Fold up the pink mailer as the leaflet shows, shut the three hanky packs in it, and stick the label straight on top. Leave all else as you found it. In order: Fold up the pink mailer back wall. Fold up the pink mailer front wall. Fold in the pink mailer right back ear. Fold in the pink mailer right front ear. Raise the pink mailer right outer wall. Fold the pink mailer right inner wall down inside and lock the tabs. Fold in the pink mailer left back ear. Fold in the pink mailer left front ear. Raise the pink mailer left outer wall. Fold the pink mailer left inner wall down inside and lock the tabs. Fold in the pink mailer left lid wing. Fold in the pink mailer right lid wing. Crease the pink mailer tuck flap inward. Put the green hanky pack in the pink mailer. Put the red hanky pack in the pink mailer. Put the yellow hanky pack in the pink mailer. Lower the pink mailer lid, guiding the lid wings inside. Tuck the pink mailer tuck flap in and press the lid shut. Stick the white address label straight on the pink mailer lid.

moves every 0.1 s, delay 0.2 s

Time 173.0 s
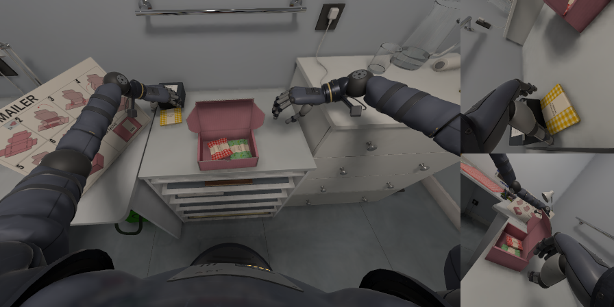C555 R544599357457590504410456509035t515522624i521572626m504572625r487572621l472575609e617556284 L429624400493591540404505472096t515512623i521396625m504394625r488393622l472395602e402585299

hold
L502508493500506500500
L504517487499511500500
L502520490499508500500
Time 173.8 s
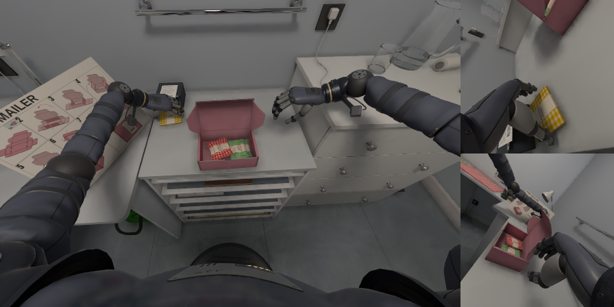C555 R544599357457590504410456509035t515522624i521572626m504572625r487572621l472575609e617556284 L430635396497592540402504482096t515512623i521396625m504394625r488393622l472395602e403588298

L500503500
hold
Li500498499
Lt500496501i500504500m500505500r500504500l500503502
Li500505501m500506501r500505500
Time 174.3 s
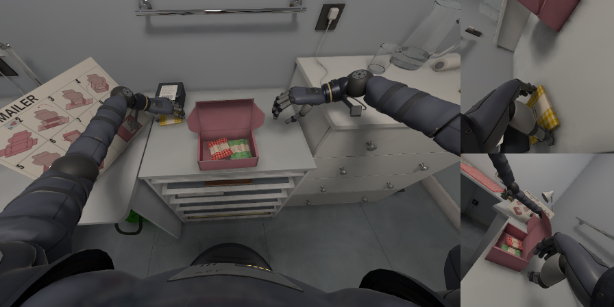C555 R544599357457590504410456509035t515522624i521572626m504572625r487572621l472575609e617556284 L430637396497592540402505482096t515512623i521395625m504394625r488393622l472395602e404589298

Lt500494501m500506500r500505500
Lt500492501m500505500r500505500
Lm500505500r500505500l500502501
Lt500493500m500505500r500505500
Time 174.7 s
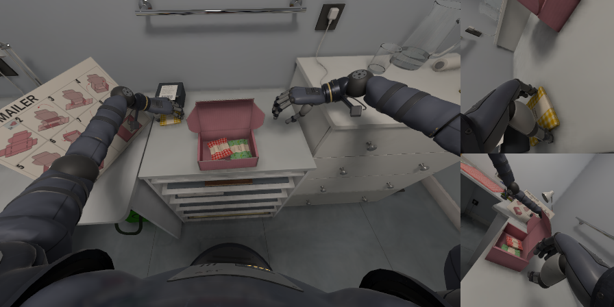C555 R544599357457590504410456509035t515522624i521572626m504572625r487572621l472575609e617556284 L430637396497592540402505482091t515507624i520403627m504401625r488399622l472398604e404589298

Lt500494500i501493498m500505500r500505500
Lt500493500m500505500r500505500
Lt501492501m500505500r500505500
Lt501492501m500505500r500505500
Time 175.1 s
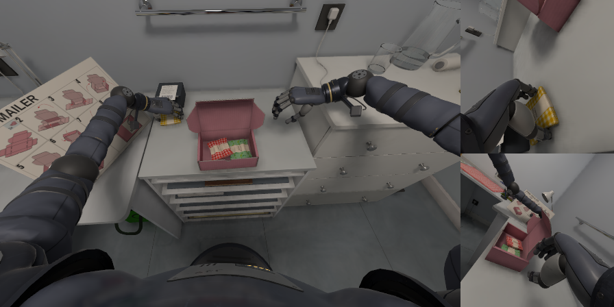C555 R544599357457590504410456509035t515522624i521572626m504572625r487572621l472575609e617556284 L430636396497592540402504482085t514503624i521400626m504405625r488406622l472400605e404589298

Lm500505500r500505500l500497498
Lt501493500m500505500r500505500
Lm500505500r500505500l500496498
Lm500505500r500505500
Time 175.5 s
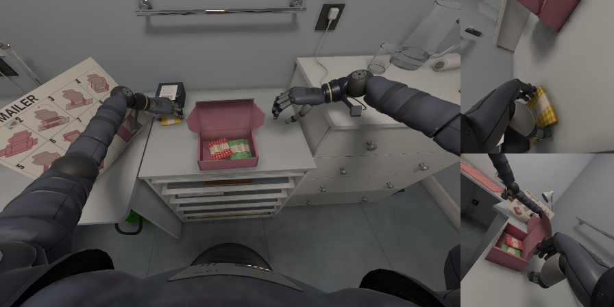C555 R544599357457590504410456509035t515522624i521572626m504572625r487572621l472575609e617556285 L430636396497592540402504482081t514499624i521398625m504408625r488412622l472398603e404589298

Lt501493500m500505500r500505500
Lt501493501r500505500
Lt501492501m500501500r500505500
Lr500505500
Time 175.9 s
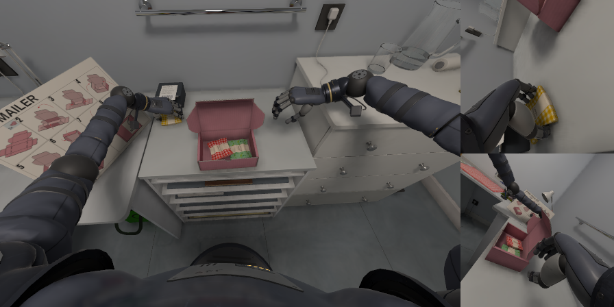C555 R544599357457590504410456509035t515522624i521572626m504572625r487572621l472575609e617556285 L430636396497592540402504482078t514497624i521398625m504409625r488419622l471396602e404589298

Lt501494500r500505500
Lm501500500r500505500
Lr500505500
Lt501495500r500505500
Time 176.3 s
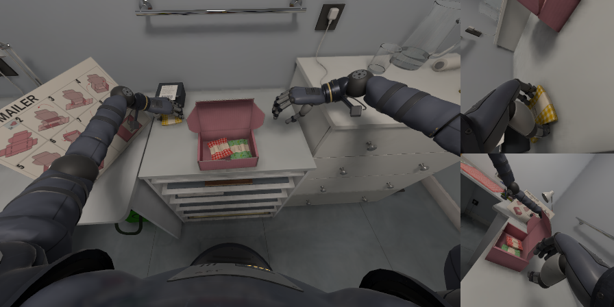C555 R544599357457590504410456509035t515522624i521572626m504572625r487572621l472575609e617556285 L430636396497592540402504482077t514495624i521397625m504407625r488424622l472396602e404589298

Lt501494500r500505500
Lr500505500
Lr500505500
Lt501494500m500501500r500505500
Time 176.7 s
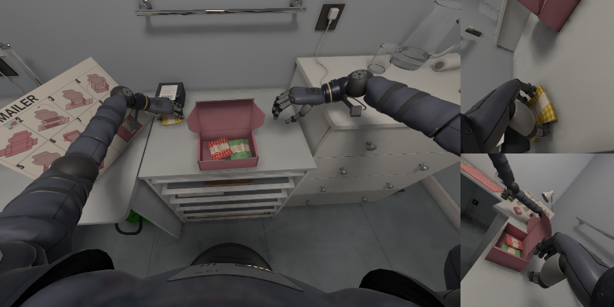C555 R544599357457590504410456509035t515522624i521572626m504572625r487572621l472575609e617556285 L430636396497592540402504482077t514494624i521397625m504406625r488430622l471396602e404589298

Lr500505500
Lt501496500i500501500r499486501
Lt501489500i500504501m500504500r500472500
Lt501483499i499507502m500506500
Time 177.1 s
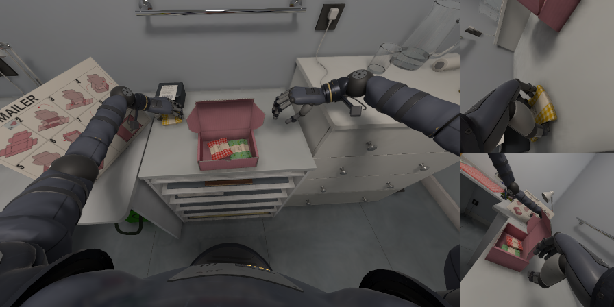C555 R544599357457590504410456509035t515522624i521572626m504572625r487572621l472575609e617556285 L430636396497592540402504482076t514493624i521398625m504406625r488433622l472396602e404589298

Lt502481499i500506502m500506500r500486499l500501500
Lt502483499i500506501m500506500r500497499
Lt502487499i500506501m500507500r500502500
Lt501488498i500507500m500508500r500504500
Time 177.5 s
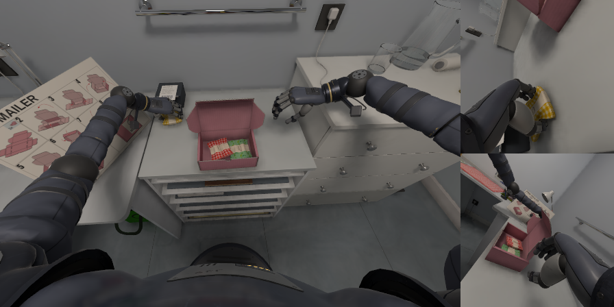C555 R544599357457590504410456509035t515522624i521572626m504572625r487572621l472575609e617556285 L430636396497592540402504482058t515480624i521404627m504409625r488408622l472397603e404589298

Lt501489498i500507500m500508500r500505500l501514507
Lt501490498i500507500m500507500r500505500l501516507
Lt501491498i500506499m500507499r500504500l500502501
Lt501491498i500506499r500503500l500505502
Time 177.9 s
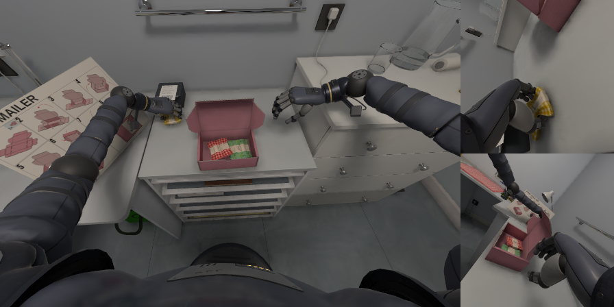C555 R544599357457590504410456509035t515522624i521572626m504572625r487572621l472575609e617556284 L430636396497592540402505482047t515474623i521409627m504414625r488413622l472407608e404589298

Lm500506499r500503500l500504501
Lt501491498i500506500m500507500r500503500
Lt501491498r500503500l501502501
Lt501491498i500506500l500501500
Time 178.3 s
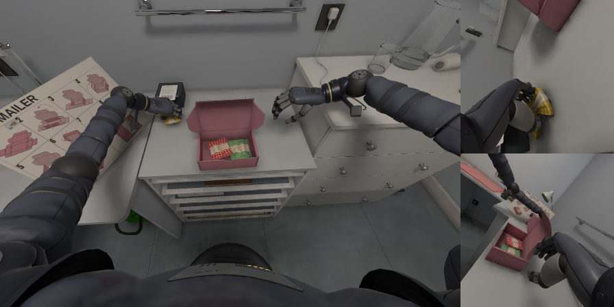C555 R544599357457590504410456509035t515522624i521572626m504572625r487572621l472575609e617556284 L430636396497592540402505482041t516471623i520412626m504418624r488417622l472413609e404589298

Lt501491498m500506500r500502500
Lt501491498i500505500l500499500
L500499498t501490498i501505500m500506500r500502500l500499500
L502491489i501506499m500506499
L504482479m500507499r500502500l501500500
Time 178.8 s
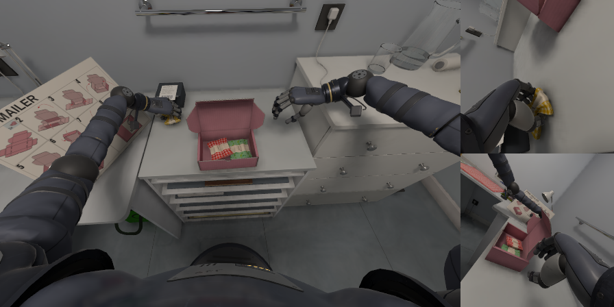C555 R544599357457590504410456509035t515522624i521572626m504572625r487572621l472575609e617556284 L430636396497592540402505482038t516470623i520415626m504420625r488419622l472412609e404589298

L504478476t500490497i500506499m500507499r500502500
L504479478t500489497i500506500m500508500r500503500
L504480480m500507499l500499500
L504481482t500488497m500507499r500502500
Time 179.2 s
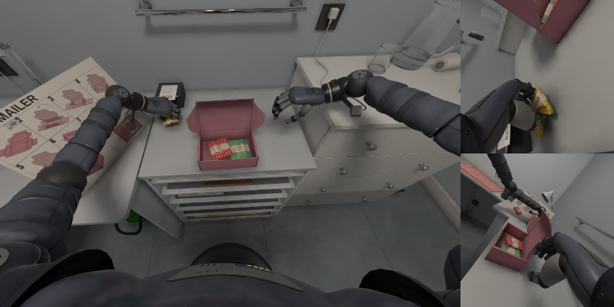C555 R544599357457590504410456509035t515522624i521572626m504572625r487572621l472575609e617556285 L431629388497591540402504482034t516469623i521417625m504422625r488422622l473412609e395591290

L502488489i500505500m500507499r500502500
hold
L500500499i500506499m500507499
Lt501488496r500501500
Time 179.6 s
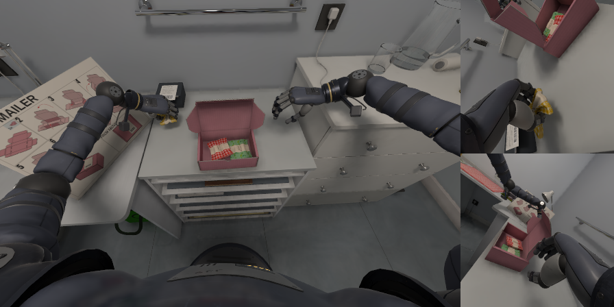C555 R544599357457590504410456509035t515522624i521572626m504572625r487572621l472575609e617556285 L432623382497592540402504482032t516468623i521418626m504423625r488424622l473411609e391590286

L500500500
Lm500508499
L501500499
L506497485
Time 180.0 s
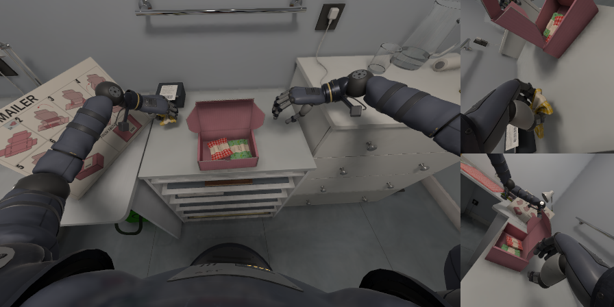C555 R544599357457590504410456509035t515522624i521572626m504572625r487572621l472575609e617556284 L432623381497592540402504482031t516467623i520420625m504423625r488425622l473411609e391590286

L513493467499499501500i500505500r500501500
L516491457498499501500e478496474
L518491455497499501500
L518492455497499501500
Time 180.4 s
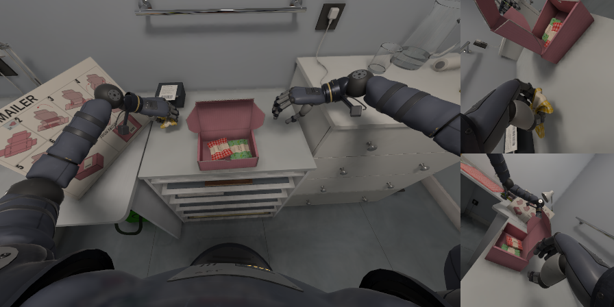C555 R544599357457590504410456509035t515522624i521572626m504572625r487572621l472575609e617556284 L436621372496592539402503481030t516467623i520420625m504424625r488426622l473411609e385590278

L518493456498499500500
L518493457498499500500
L519492456497499501500
L522492459497499501500
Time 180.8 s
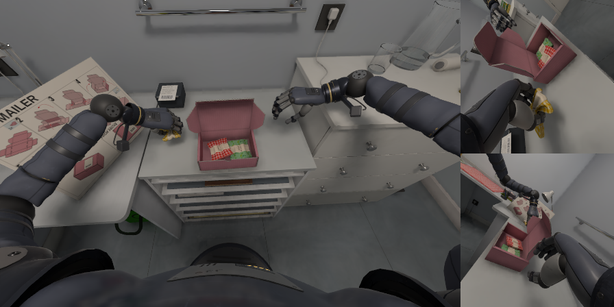C555 R544600357457590504410456509035t515522624i521572626m504572625r487572621l472575609e617556284 L444618352494593536402502480030t516467623i520420626m504424625r488426622l473411609e377587268

L526494463497499501500
L535494477
L543493493498499500500
L547493505498499500500
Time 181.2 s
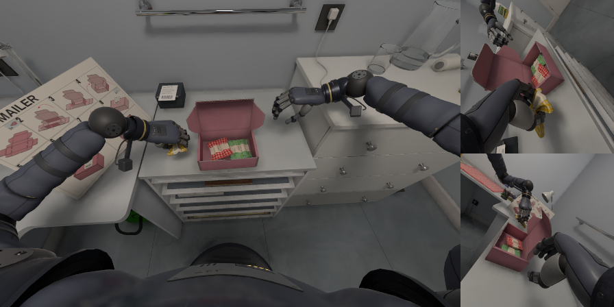C555 R544600357457590504410456509035t515522624i521572626m504572625r487572621l472575609e617556285 L454615335492594533402499478030t516467623i520420626m504424625r488426622l473411609e378588268

L547494509
L547497510
L546501510
L542506516
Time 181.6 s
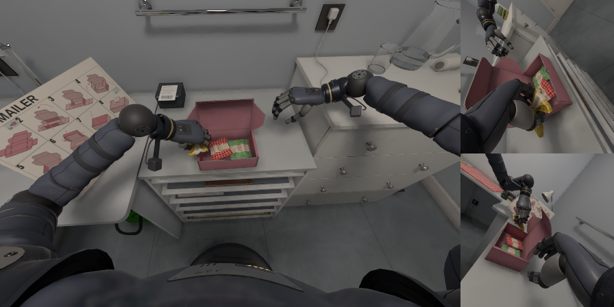C555 R544600357457590504410456509035t515522624i521572626m504572625r487572621l472575609e617556284 L474612337491595531403498477030t516467623i520420626m504424625r488426622l473411609e394596283

L538512522
L534521518
L529530510
L517530506
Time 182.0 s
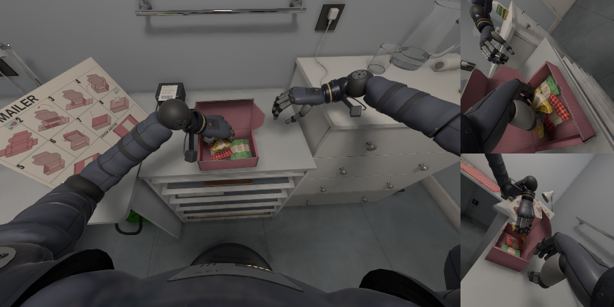C555 R544600357457590504410456509035t515522624i521572626m504572625r487572621l472575609e617556284 L494618345491595530403498477030t516467623i520420626m504424625r488426622l473411609e410601292

L504525506
L498516504
L498506502500500500500
hold
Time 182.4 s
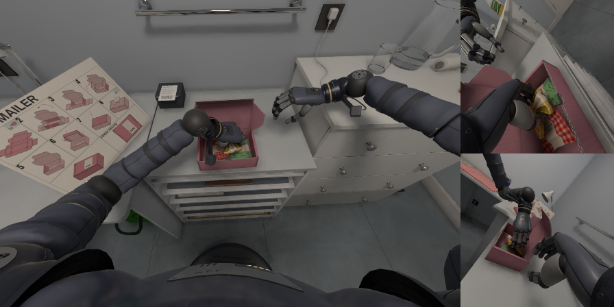C555 R544600357457590504410456509035t515522624i521572626m504572625r487572621l472575609e617556284 L499628347491595531403498477030t516467623i520420626m504424625r488426622l473411609e414604290

hold
L500499499
hold
Lt500490498i500504500m500505499r500499500l500498499
